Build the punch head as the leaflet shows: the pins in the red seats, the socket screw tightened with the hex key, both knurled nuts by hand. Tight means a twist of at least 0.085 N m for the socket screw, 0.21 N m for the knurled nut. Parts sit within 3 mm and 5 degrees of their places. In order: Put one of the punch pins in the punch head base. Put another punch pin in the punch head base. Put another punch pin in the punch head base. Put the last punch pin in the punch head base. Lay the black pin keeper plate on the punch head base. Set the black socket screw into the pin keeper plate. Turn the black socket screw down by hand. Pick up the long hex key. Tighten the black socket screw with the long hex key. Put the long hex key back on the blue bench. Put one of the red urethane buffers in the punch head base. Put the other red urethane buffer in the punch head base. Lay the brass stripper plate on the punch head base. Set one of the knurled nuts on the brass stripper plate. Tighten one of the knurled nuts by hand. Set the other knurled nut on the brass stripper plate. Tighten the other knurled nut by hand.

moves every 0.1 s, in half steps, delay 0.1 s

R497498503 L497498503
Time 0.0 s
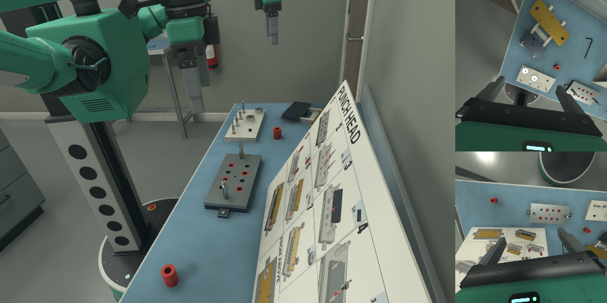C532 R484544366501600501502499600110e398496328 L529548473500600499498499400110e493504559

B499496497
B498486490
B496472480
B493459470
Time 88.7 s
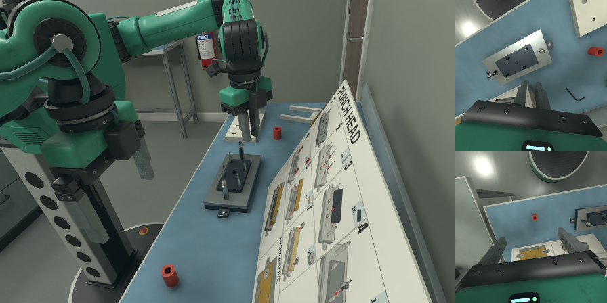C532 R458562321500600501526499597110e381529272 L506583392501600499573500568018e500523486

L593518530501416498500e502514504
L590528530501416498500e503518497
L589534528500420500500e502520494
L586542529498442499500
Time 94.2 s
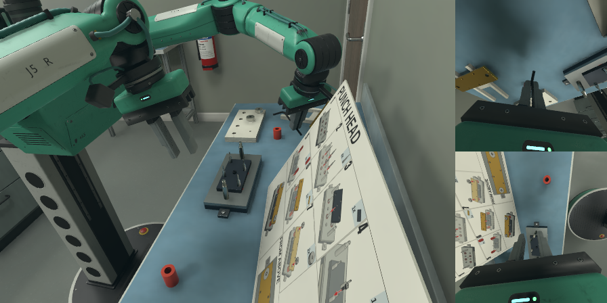C532 R475563353527596498404527509026e407526280 L533592415483593534410500456004e499526479

R523502562505412485500 L460482513514410512500e502512520
R522500561507412485500 L458482512512410513500e503512534
R518500562509410487500 L458484509508412515500e504514548
R519500564510414488500 L459484507504412517500e503516568
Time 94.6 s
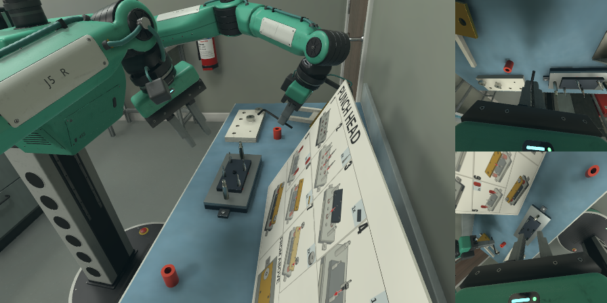C532 R480563366531593520421537451026e410530281 L525589417456587522456500410004e500528483

R526502575515434486500 L461484506501410517500e501514582
R535504588519458484500 L462484507500410518500e494514600
R541506600523478483500 L465486504497410519500e487512607
R545508607524492484500 L468488504493410518500e479512617
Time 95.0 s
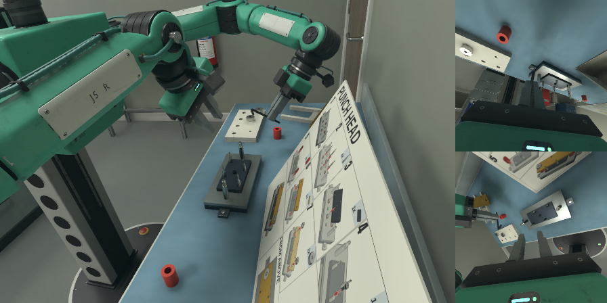C532 R487564382528586542452551428026e417535284 L517586418441580489519500402004e500530501

R547514608524500484500 L469488502490410515500e471510620
R548520604524502484500 L471488504490414512500e461506622
R542532589519502487500 L472494508489430509500e464504598
R535538572511502493500 L474500509492450506500e469508573
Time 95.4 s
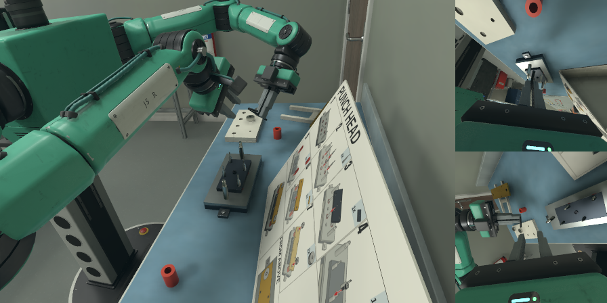C532 R498568404536574557460567437026e430543293 L511584419453573450573500431004e495531526

R528544553505502497500 L480508504495472503500e481506541
R523540538 L490508502497488500500e493504515
R515528523 L494504500e498508506
R507516514 Le501504498
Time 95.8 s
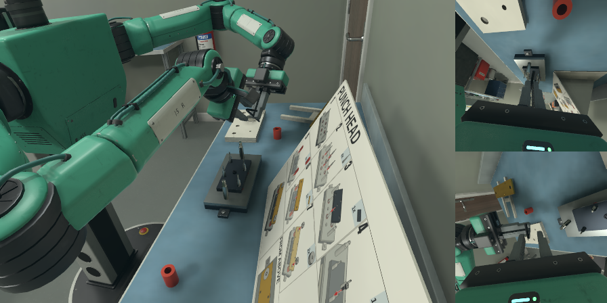C532 R504576414538572559461570440026e438550301 L508585420461570440584500446004e490531537

R500508506 L497498500500500500500
R499502502
hold
hold
hold
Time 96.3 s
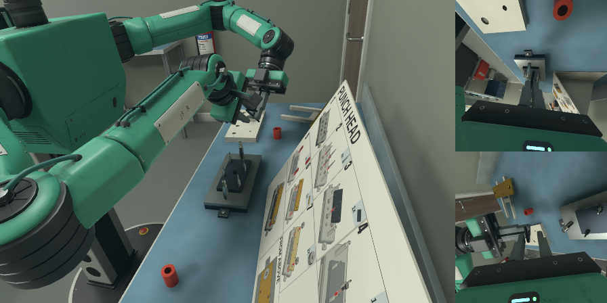C532 R505578416538572559461570440026e439551302 L508585420461570440584500446004e490532537

L496498499
R497498497 L495498496
hold
hold
hold
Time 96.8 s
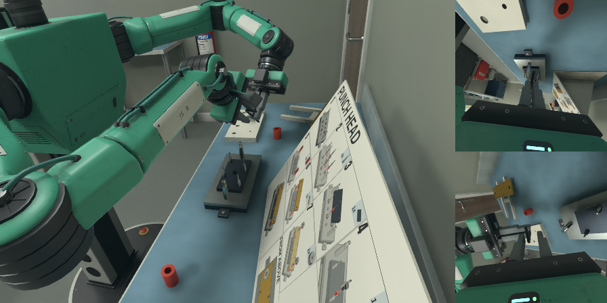C532 R505578415538571559461570440026e439551302 L508585420461570440584500446004e490532537

R502500504
R505502507
R505502507
hold
hold
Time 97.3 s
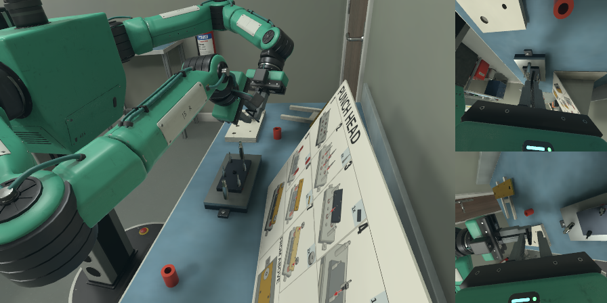C532 R506579416538572559461570440026e440551303 L508585420461570440584500446004e490532537

R496498502500500500474
hold
R497498500
hold
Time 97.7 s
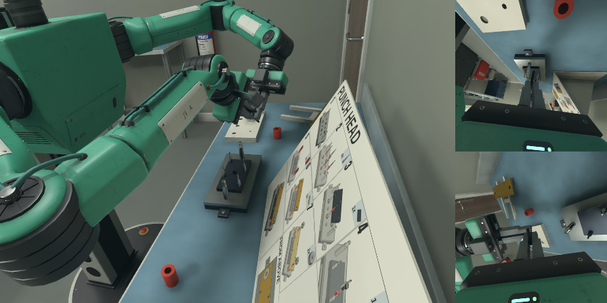C532 R506579417538572559461570440005e440551303 L508585420461570440584500446004e490532537

hold
hold
L497498500500500500514
hold
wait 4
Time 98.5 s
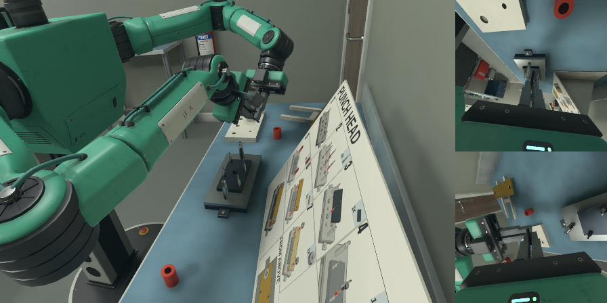C532 R506579416538571559461570440004e440551303 L508585420461570440584500446008e490532537

hold
hold
R494496495
R486494483
R478490468489488504500 L498498499
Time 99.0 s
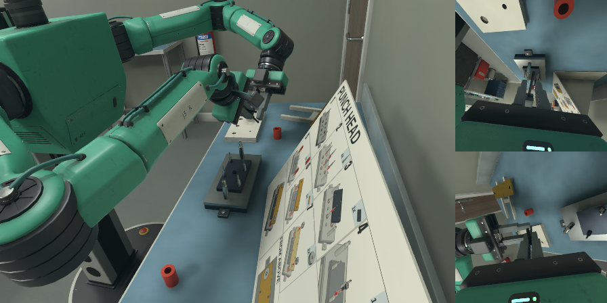C532 R505579416538572559461570440004e440551303 L508585420461570440584500446018e490532537

R472484455473470513500
R467480446458452519500
R464484435445440519500
R463494426439434513500
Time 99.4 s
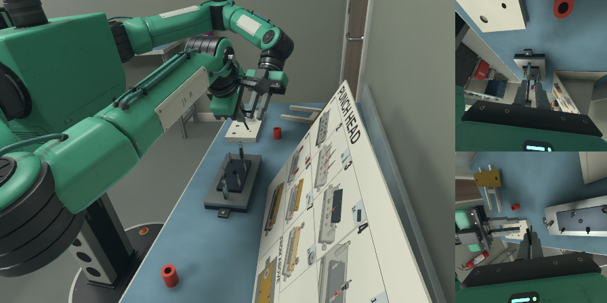C532 R499576406518586548473551419004e439544301 L508585420461570440584500446018e490532537

R466506423435434508500
R472516431441442502500
R482524448453454497500
R488524468469468497500e513480519
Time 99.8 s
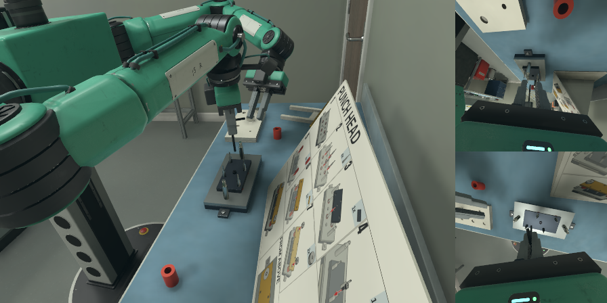C532 R493578392500599511512511401004e444532306 L508585420461570440584500446018e490532537

R495520485483482499500
R497512495
R498506499498498499500
R498502499
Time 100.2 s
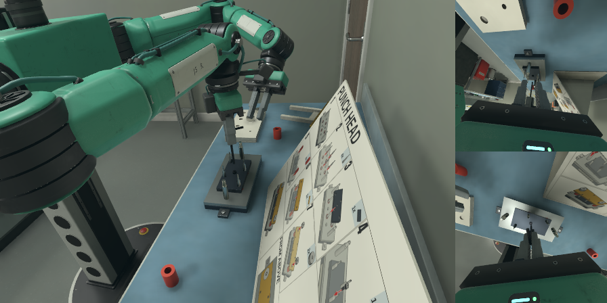C532 R492582389500600500523500403004e445530308 L508585420461570440584500446018e490532537

hold
hold
hold
R496508502500502500500
R495516503
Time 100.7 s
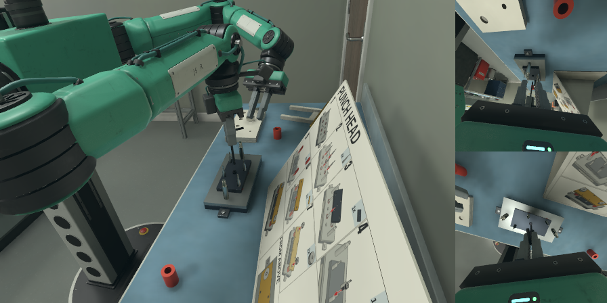C532 R492583389501600500523500403004e445530308 L508585420461570440584500446018e490532537

R493520502
R496518499
R498514499
R497508500
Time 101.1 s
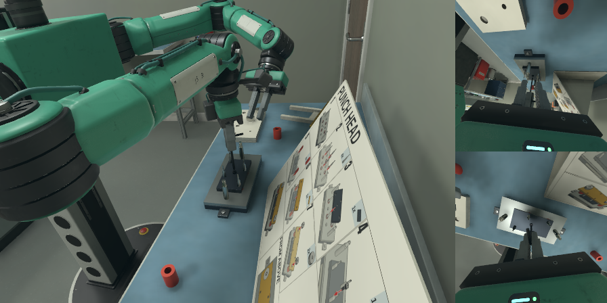C532 R492586389501600500522500403004e445532308 L508585420461570440584500446018e490532537

R497504500
R497504500
hold
hold
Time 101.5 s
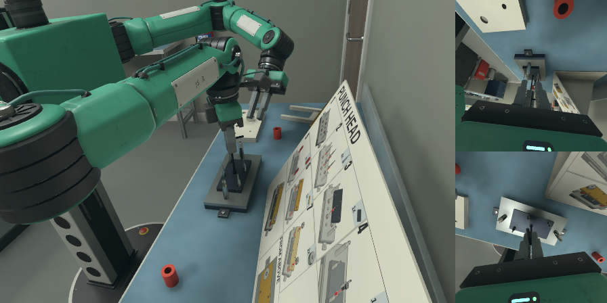C532 R492588389501600500522500403004e446533308 L508585420461570440584500446018e490532537

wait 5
R500500500501530498500
R500500500501562498500
R500500500501576498500e500496500
R500500500501576498500
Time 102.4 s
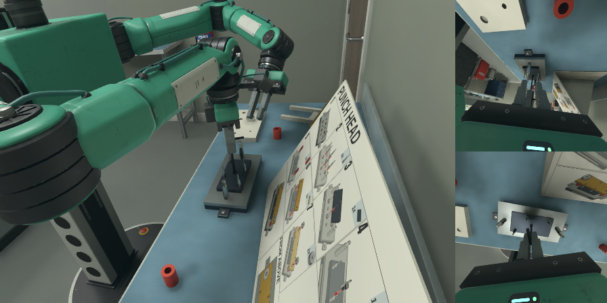C532 R492588389500600500501500400004e446534308 L508585420461570440584500446018e490532537

R498500499500576500500
R498502499498576499500
R498502499498576499500
R498502499500576497500e500498500
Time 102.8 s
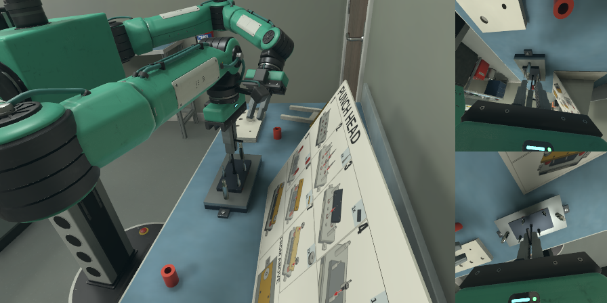C532 R492588389500600500448500414004e446533308 L508585420461570440584500446018e490532537

R498502499501588498500
R498504499500602500500
R498506499500608500500e503500505
R498506499498606499500
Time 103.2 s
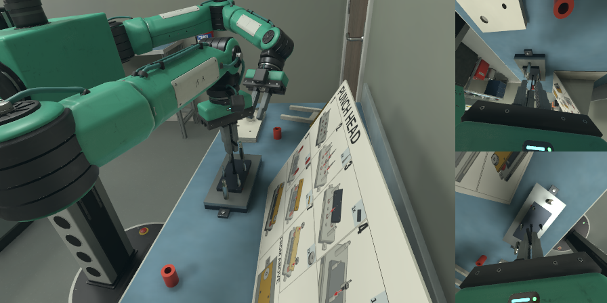C532 R492588389500600500407500462004e446533308 L508585420461570440584500446018e490532537

R498506499498588499500
R498506499500568500500
R497506497500556500500
R497506497501554498500e500502500
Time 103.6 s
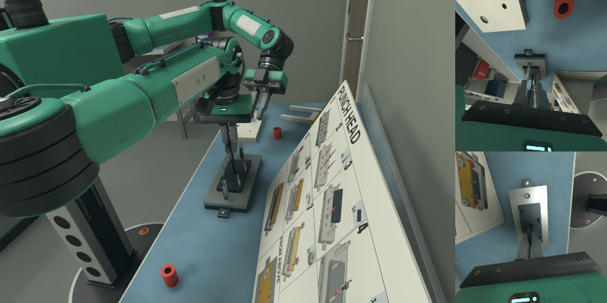C532 R492588389499600499403500525004e446532309 L508585420461570440584500446018e490532537

R496506499500554500500
R497506500500554500500
R497506500500554500500
R498506499500554500500e500500500
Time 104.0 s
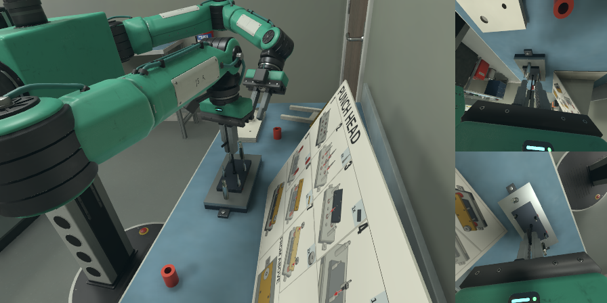C532 R492588389500600500421500561004e446532308 L508585420461570440584500446018e490532537

R498506499500554500500
R497506500500554500500
R496506499500552500500
R496506499500552500500
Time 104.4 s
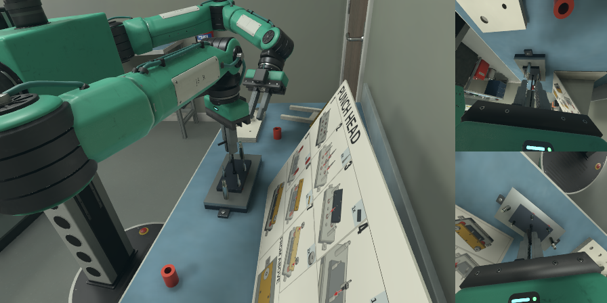C532 R492588389499600500450500587004e446531308 L508585420461570440584500446018e490532537

R497506500500554500500
R497506500500554500500e500496500
R497506500500554500500
R496506499500554500500
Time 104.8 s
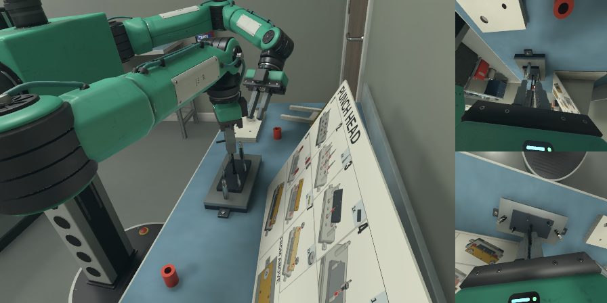C532 R492588389499600500486500599004e446530308 L508585420461570440584500446018e490532537

R497506500500554500500
R497506500502554501500
R497506500502554501500
R496502499500554500500
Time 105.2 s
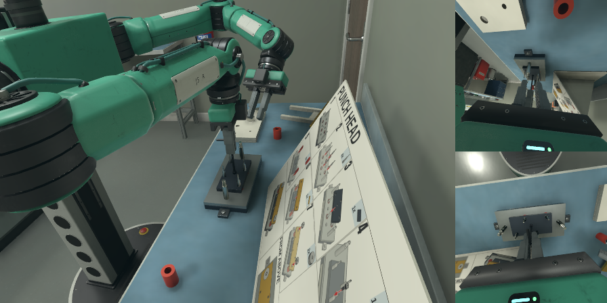C532 R492589389499600500526500597004e446530308 L508585420461570440584500446018e490532537

R496502499500554500500
R497502500500552500500e500496500
R497502500500554500500
R497502500500552500500
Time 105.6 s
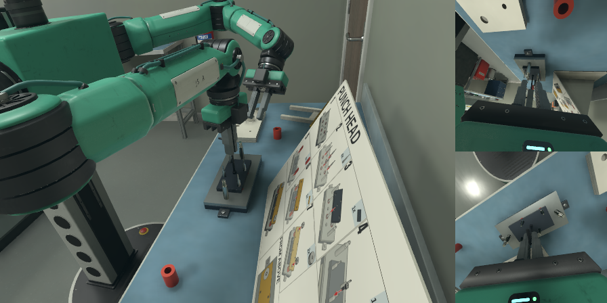C532 R492589389499600501560500580004e445530308 L508585420461570440584500446018e490532537

R498498499500484500500
hold
hold
hold
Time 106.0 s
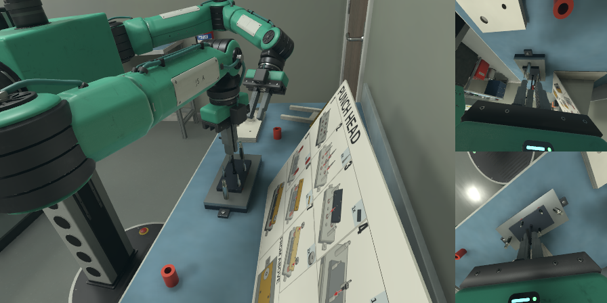C532 R492589389499600501564500577004e445530308 L508585420461570440584500446018e490532537

hold
R497488500500496500500
R498476499498488499500
R498474499496466502500
R497478500493440505500e508484512
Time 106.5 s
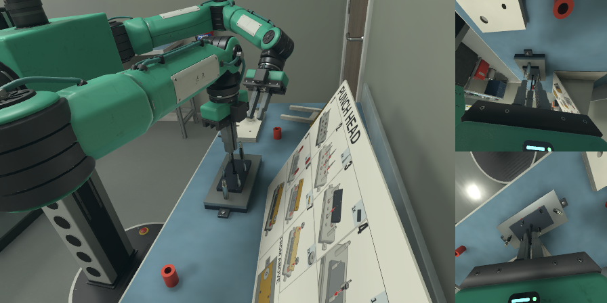C532 R492588389499600501561500579004e445529308 L508585420461570440584500446018e490532537

R498482499490422505500e511484518
R500484497490412502500e511490518
R500484500489410501500e508488512
R500486500490410499500
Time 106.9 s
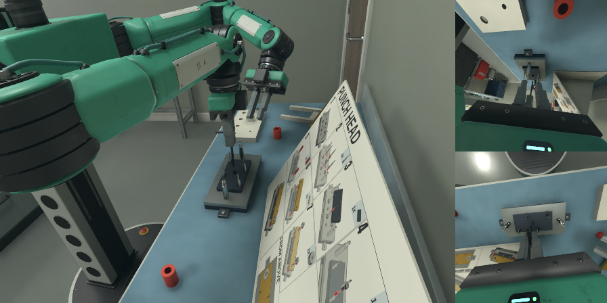C532 R492583389499600494512506599004e447526311 L508585420461570440584500446018e490532537

R503486500488410498500
R503486503490410497500
R505486504491410495500e497490497
R505486507494408492500e494490495
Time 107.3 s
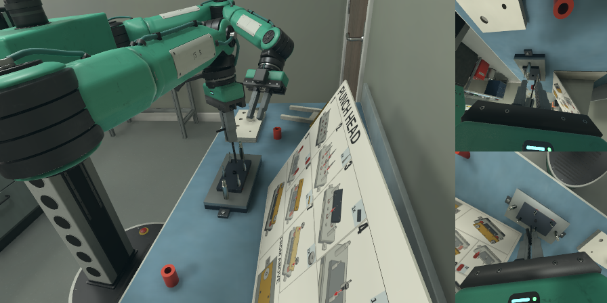C532 R493580389507599487449514585004e448524313 L508585420461570440584500446018e490532537

R506486508495408490500e489496485
R505488510495410490500e487502481
R505490512498410490500e486506480
R505492515499410489500e484510479
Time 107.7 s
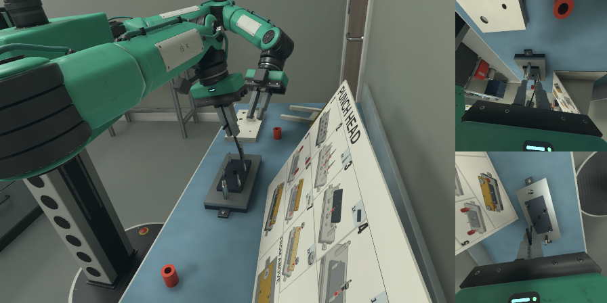C532 R494578391520598492409522535004e446522310 L508585420461570440584500446018e490532537

R504494517501408490500e482518474
R503494518502408488500e481522473
R503494518505410491500e481524473
R502496520505410491500e482528474
